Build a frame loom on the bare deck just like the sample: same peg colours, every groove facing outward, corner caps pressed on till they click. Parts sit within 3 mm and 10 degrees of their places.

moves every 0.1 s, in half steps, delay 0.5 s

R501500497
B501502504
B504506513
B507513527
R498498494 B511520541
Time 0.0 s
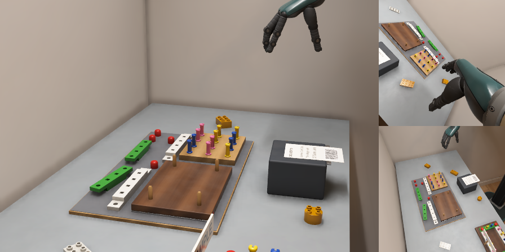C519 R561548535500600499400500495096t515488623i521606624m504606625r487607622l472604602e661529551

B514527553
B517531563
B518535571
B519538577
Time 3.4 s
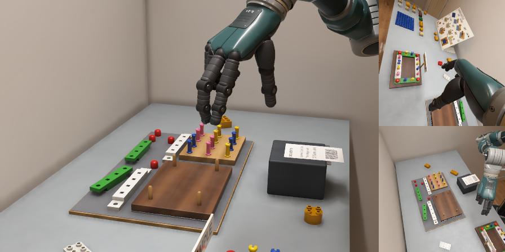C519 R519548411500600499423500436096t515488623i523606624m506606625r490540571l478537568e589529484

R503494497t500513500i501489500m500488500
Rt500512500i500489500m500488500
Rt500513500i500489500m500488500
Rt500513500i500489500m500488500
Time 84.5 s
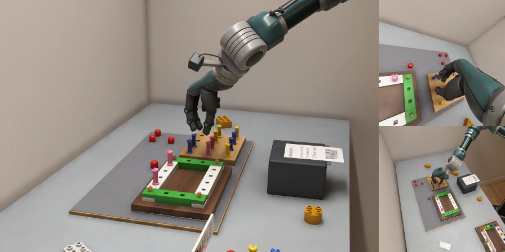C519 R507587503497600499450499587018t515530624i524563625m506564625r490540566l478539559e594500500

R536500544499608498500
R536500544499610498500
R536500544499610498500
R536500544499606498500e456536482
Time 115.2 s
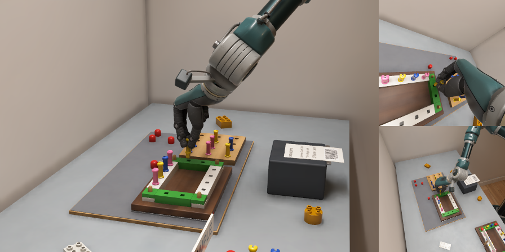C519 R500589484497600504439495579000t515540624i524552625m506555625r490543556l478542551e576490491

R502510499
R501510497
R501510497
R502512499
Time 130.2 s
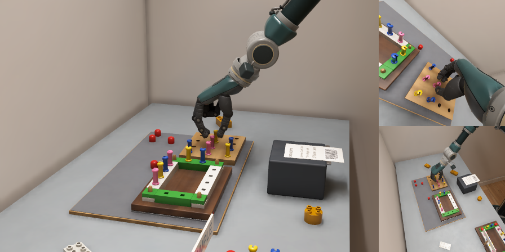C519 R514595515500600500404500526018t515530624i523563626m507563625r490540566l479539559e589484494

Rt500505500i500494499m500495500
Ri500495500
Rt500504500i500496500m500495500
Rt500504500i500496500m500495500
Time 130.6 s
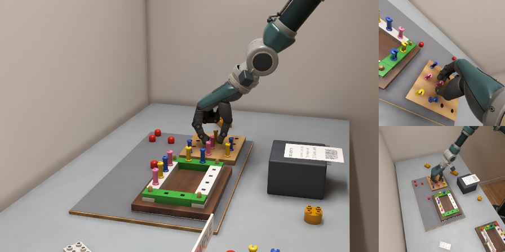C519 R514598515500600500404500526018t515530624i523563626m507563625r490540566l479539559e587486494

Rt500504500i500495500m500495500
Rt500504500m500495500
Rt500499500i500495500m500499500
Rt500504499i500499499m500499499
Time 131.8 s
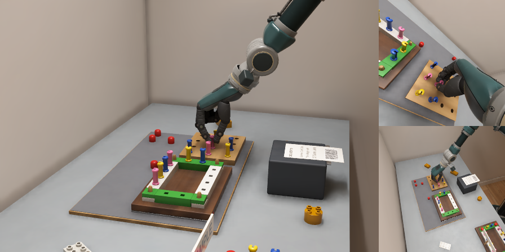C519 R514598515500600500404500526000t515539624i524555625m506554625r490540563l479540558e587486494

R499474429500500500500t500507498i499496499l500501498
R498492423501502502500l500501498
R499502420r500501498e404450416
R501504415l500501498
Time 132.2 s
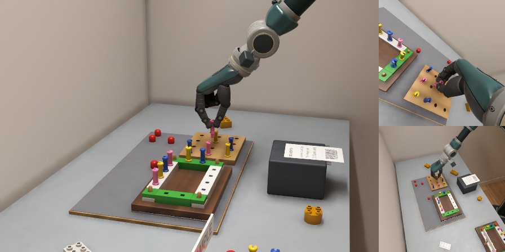C519 R513586515499600500404499527000t515539624i524554625m506553625r491540560l479540555e593481493

R503502397499500503500
R504502384500502504500
R503502393i499496498r500501500
R504506420
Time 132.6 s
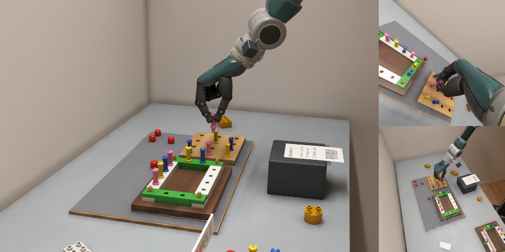C519 R513580502499600501404498527000t515539624i524554625m506553625r490541558l478541553e583466480

R502520458
R502534484
R503538497
R502530499
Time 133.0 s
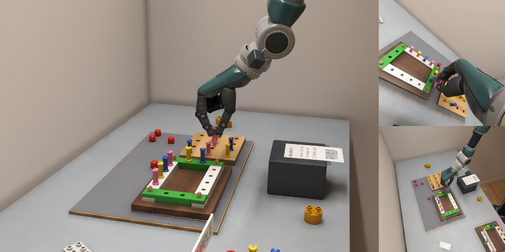C519 R513581481496600501404496528000t515539624i524554625m506553625r490542556l478541551e565459460

R504516498
hold
hold
hold
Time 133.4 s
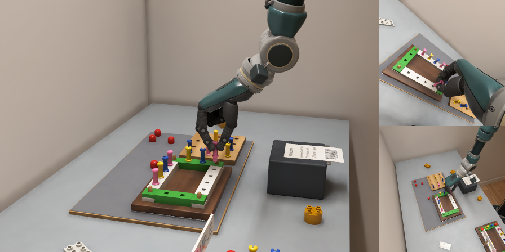C519 R512586473496600501404496528000t515539624i523554625m506553625r490543556l478541551e557460451

hold
hold
R503498501
R503498503
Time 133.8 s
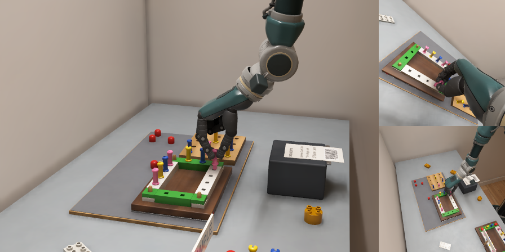C519 R512589473496600501404496528000t515539624i523554625m506553625r490543556l478541551e554464452

hold
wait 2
R502498499501500502500
R500498500505496502500
R499500503507494501500
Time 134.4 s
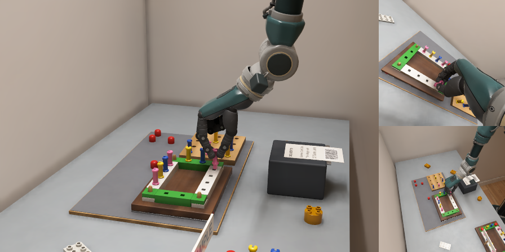C519 R513589473496600501404496528000t515539624i523554625m506553625r490543556l478541551e554463452

R499502503
R501506502
R504508498
R504510498
R502510499
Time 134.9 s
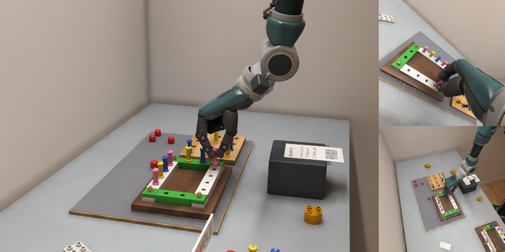C519 R512589473495600503404495526000t515539624i523554625m506553625r490543556l478541551e554464452

R503508501
R502508499
R502508499
R502504499
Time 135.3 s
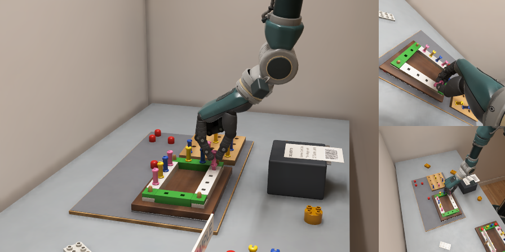C519 R512590474495600504403494525000t515539624i523554625m506553625r490543556l478541551e553465451

hold
hold
Rm500497499
Rt500503499i500499500m500499500
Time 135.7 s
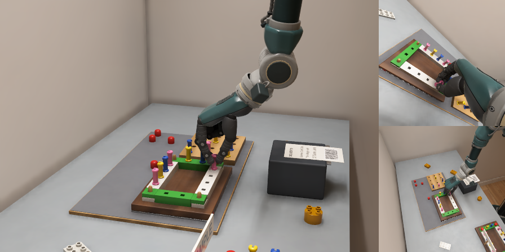C519 R512592474495600504403494525000t515539624i523554625m506553625r490543556l478541551e551467452

Rt500499500i500501500m500501500
Ri500501500
Rt500498500i500502500m500502500
Rt500498500i500502500m500502500
Rt500496500i500504500m500504500
Rt500494500i500507500m500508500r500499502l500500503
Rr500498506l500499503
Rr500500505l501498506
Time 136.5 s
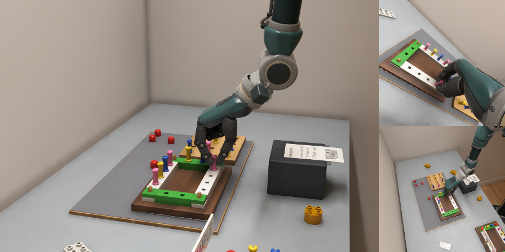C519 R512593474495600504403494525003t515537624i524555625m506555625r490543556l478541551e551467452

Rr500499503l500499503
R502488499r500500502l500500503
R502474499r500500502l500500502
R504468505500498500500r500500502
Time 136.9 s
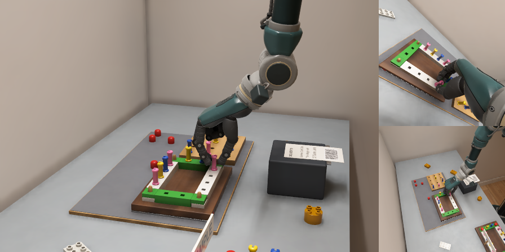C519 R512593474495600504403494525014t515532624i524561625m506561625r490542558l478541552e551467452

R504470516500496500500r500500502
R505478543500488500500r500500502l501500501
R506488571499480498500r500500502
R508496586498476496500r500499501
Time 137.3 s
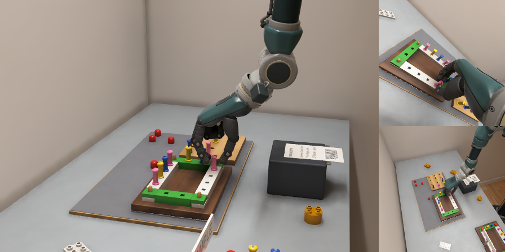C519 R512591474495600504403494525018t515530624i524563625m506564625r490541563l478540557e551467452

R509498583499476498500l500499501
R508498577499478498500e558530578
R507500584501476497500e506532536
R507500601501472497500e463542509
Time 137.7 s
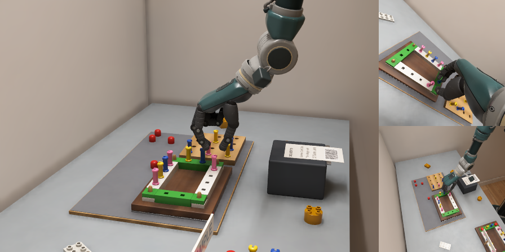C519 R512586479495600504402495520018t515530624i524563625m506564625r490541565l479540559e557462455

R509500611498468496500
R511500610498468494500
R512504592498472496500
R511508563499482498500
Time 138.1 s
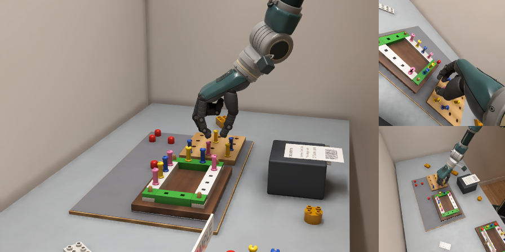C519 R514586497497600502400497504018t515530624i524563625m506564625r490540566l479539560e572466474

R507516532500490500500
R503524512500496500500
R501524502
R499514498
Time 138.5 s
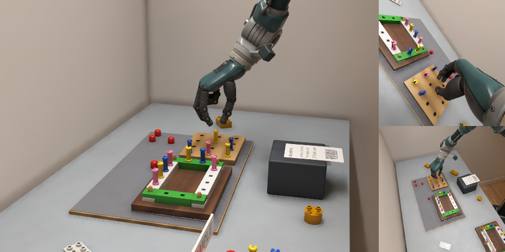C519 R516586519500600501402500482018t515530624i524563625m506564625r490540566l479539560e564476476

hold
hold
hold
hold
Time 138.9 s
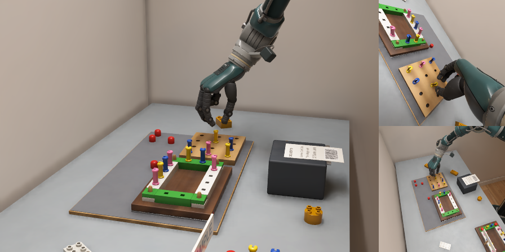C519 R517591525500600499403500475018t515530624i524563625m506564625r490540566l479539560e562486481

R501510497
R500520496
R500528496
R501526497
R501518497
hold
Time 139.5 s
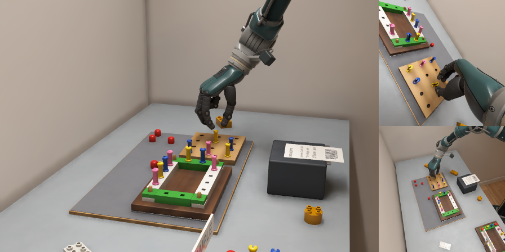C519 R516591525500600500403500475018t515530624i524563625m506564625r490540566l479539560e562486481

R501498497
hold
hold
hold
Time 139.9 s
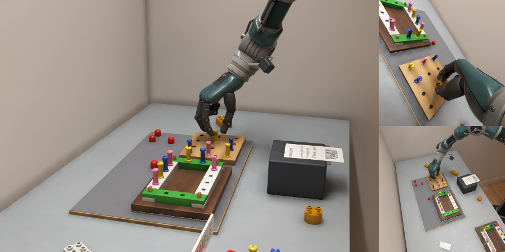C519 R516596525500600500403500475018t515530624i524563625m506564625r490540566l479539560e561490482

R501498497
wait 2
R501498497t500505500i500496500m500495500
hold
Ri500495500m500495500
Rt500504500i500495500m500495500
Rt500504500i500495500m500495500
Rt500504500i500495500m500495500
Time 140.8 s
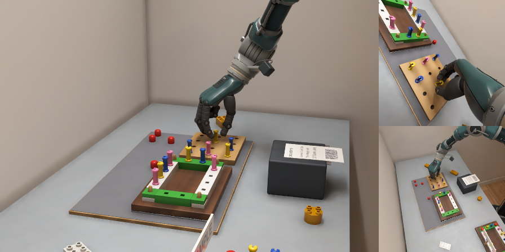C519 R516597525500600500403500475018t515530624i524563625m506563625r490540566l479539560e561490482

Rt500499500i500495500m500500499
Rt500504499i499499500m500498499
Rt501509497i499498499m500496498r500501498l500501498
Ri499500499r500500497l501500497
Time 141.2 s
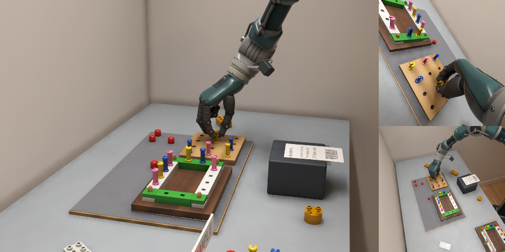C519 R516597525500600500403500475007t515536624i524557625m506557625r490540566l479539560e561490482

R501490497t501507498i500498499r500500497l501500497
R501474497t500505499r500500497l501500497
R501448497m499495498r500500497
R501426493t500506498r500500497l500501498
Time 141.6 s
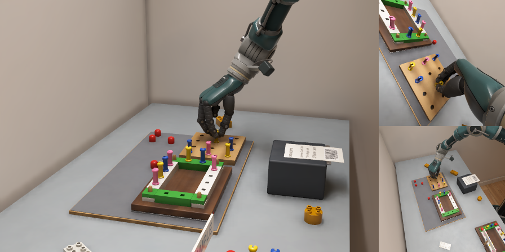C519 R516597525500600500403500475003t515536625i524553626m506555625r490540566l479539560e561490482

R500424478500502500500
R498446453500506500500
R494472418501512502500i499498499r499501499l500501499e508444466
R491488389499516503500
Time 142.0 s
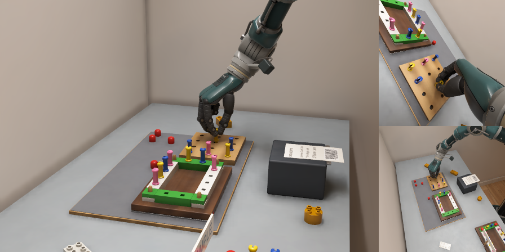C519 R516595525500600500403500475001t515538624i524553625m507555625r490540562l479539556e562489482

R491496369499518503500t500507498r500501499l500501499
R489498364499520503500i499497499r500501498l500500499
R490498372499518503500t500508497l500500498e542470502
R494498388499516503500m500495498r500501498e527482502
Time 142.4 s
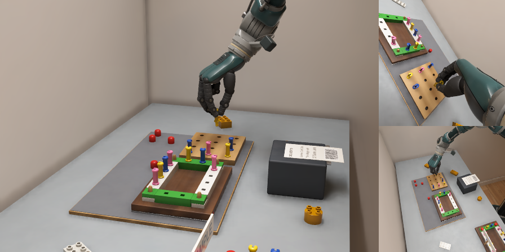C519 R516582521500600500403500477000t515539624i524553625m506554625r490540560l479540554e564477477

R497500399498514501500l500501499e482482466
R496502406498512501500t499507498r500501499e445480430
R494502407498512501500e434484415
R496512428498510501500e445498436
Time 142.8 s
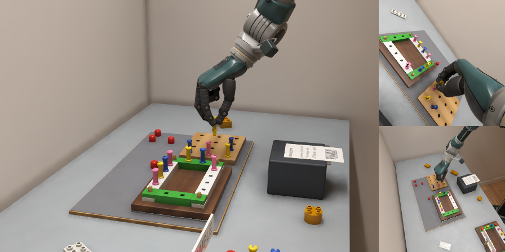C519 R513581496498600500401498490000t515539624i523553625m506554625r490541558l478541553e570464471

R499526461t500507498i500498499e455518469
R502536488499504503500t500508498i500497499e464530498
R501536497e472532510
R504526498i499498499
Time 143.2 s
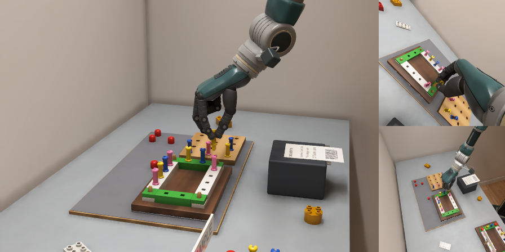C519 R512580475496600499400496500000t515539624i523553625m506555625r490542556l478542551e569459464

hold
R502500499500500500500
hold
hold
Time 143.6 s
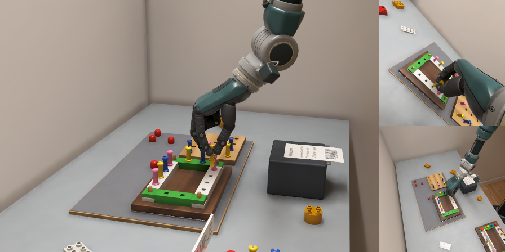C519 R510585466496600499400496505000t515539624i524553625m506555626r490543556l478542551e559461454

hold
R502498499506496500500
R502500499513492501500
R499502498516492502500
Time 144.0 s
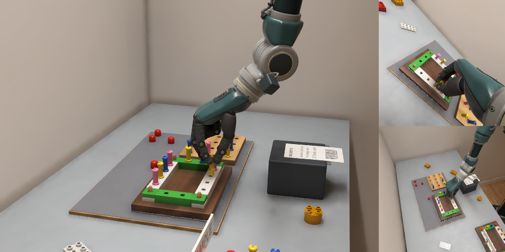C519 R511589465496600499400496505000t515539624i523553625m506555626r490543556l478542551e556463455

R501504497512494502500
R502506499
R503508501
R503510501
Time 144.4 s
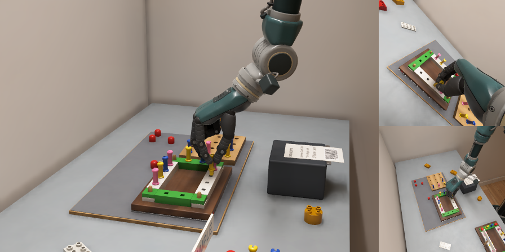C519 R510588466496600502400496504000t515539624i523553625m506555626r490543556l478542551e556463454

R504510498
R504510498
R502510499
R503506501
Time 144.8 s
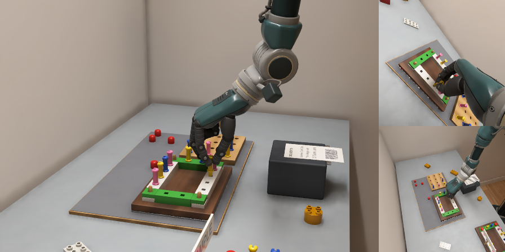C519 R510590466495600508400495500000t515539624i523553625m506555626r490543556l478542551e552464449

hold
R504500498
hold
Rt499507497
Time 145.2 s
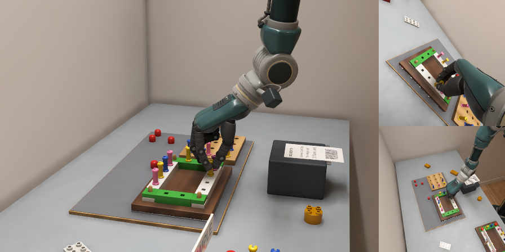C519 R510592466495600508400495500000t515539624i523553625m506555626r490543556l478542551e551466450

Rt500503499i500499500m500497499
Rt500499500i500501500m500501500
hold
Rt500499500i500502500m500502500
Rt500498500i500503500m500502500
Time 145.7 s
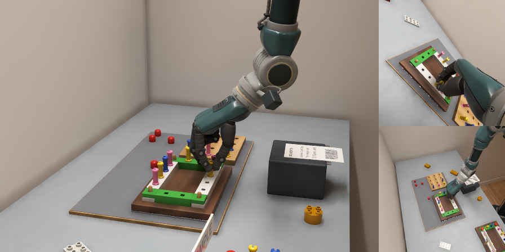C519 R510592466495600508400495500000t515539624i523553625m506555626r490543556l478542551e550467450

R502500499t500496500i500504500m500503500
Rt500493500i500508500m500508500r500499504l500500502
Rm500506500l501498505
Rr500497504l500499503
Rr500497504l501498504
R502488499r500498503l501499504
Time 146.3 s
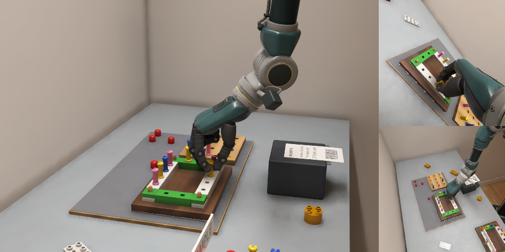C519 R510593466495600508400495500005t515536624i523556625m506557626r490543556l478542551e550467450

R502474499r500500502l501499503
R501466508r500500502l500500502
R500470520500504500500r500500502
R491480547497508499500r500501501
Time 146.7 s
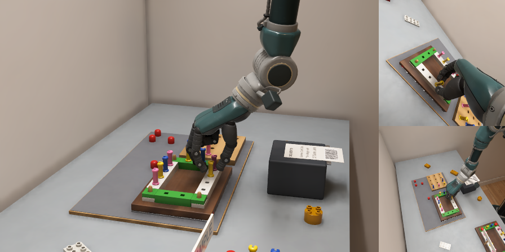C519 R510593466495600508400495500018t515530624i524563625m506564626r490540561l478541555e550467450

R482490577495514498500r500501501
R475498606493520499500
R472498620493522499500
R474498610495520498500
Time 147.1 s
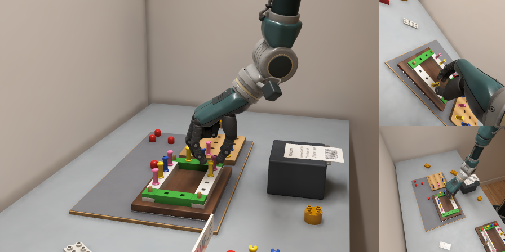C519 R510588467495600508400495500018t515530624i524563625m506564626r490539564l479539559e553464449

R482496586497516497500e542534574
R486496564497512499500e533534558
R487496557499512498500e529534549
R489504552499510498500
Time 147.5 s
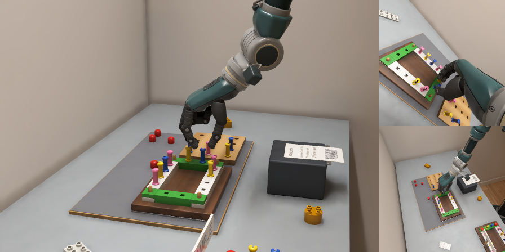C519 R506586484497600504401496511018t515530624i524563625m506564626r490540566l479539559e559464460

R491508545500508500500
R497520523
R498526505500502500500
R503522497
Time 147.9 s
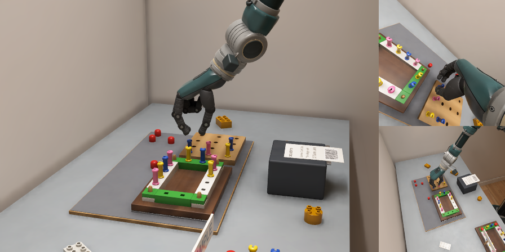C519 R502586501499600501402499522018t515530624i524563625m506564626r490540566l479539559e568470475

hold
hold
R503500497
hold
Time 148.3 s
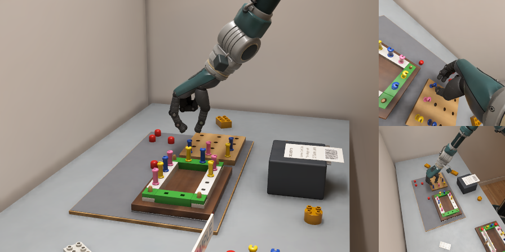C519 R500589509500600500403500526018t515530624i524563625m506564626r490540566l479539559e568475478

hold
hold
hold
R505500496
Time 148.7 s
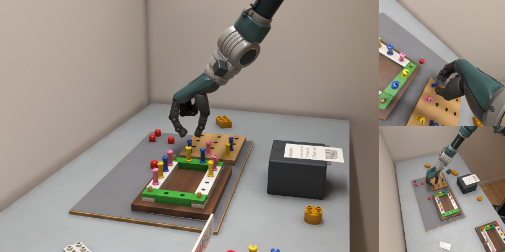C519 R500591509500600500404500526018t515530624i524563625m506564626r490540566l479539559e568477480

hold
R505500496
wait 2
R502512495
R502524495e490524508
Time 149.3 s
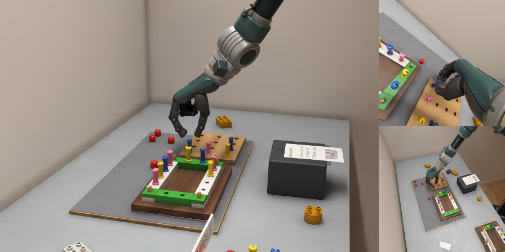C519 R500591509500600500403500526018t515530624i524563625m506564626r490540566l479539559e568477480

R502532495e479526502
R503530497e475524497
R503520497e485518500
hold
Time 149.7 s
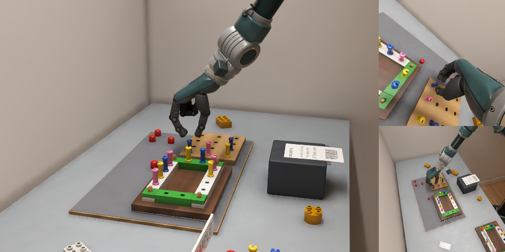C519 R500591509500600500404500526018t515530624i524563625m506564626r490540566l479539559e568477480

hold
hold
hold
hold
